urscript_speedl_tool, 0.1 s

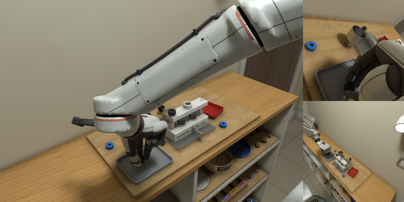R -53 512 517, 2 100 0, 32 -1 95, 17, tips 22 45 176, 34 84 177, 9 83 178, -15 61 79, -31 59 72. Base. Camera 577, -2 52 85, 100 4 0

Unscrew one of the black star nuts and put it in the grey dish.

speedl(in_tool([-0.003, -0.005, 0.050, -0.06, 0.05, 0.00]), a=5)
rq_move(252)
set_thumb([0.000, 0.000, 0.000])
set_index([0.000, 0.000, 0.000])
set_middle([0.000, 0.000, 0.000])
set_ring([0.000, 0.000, 0.000])
set_little([0.000, 0.000, 0.000])
set_base([0.000, 0.000, 0.00])
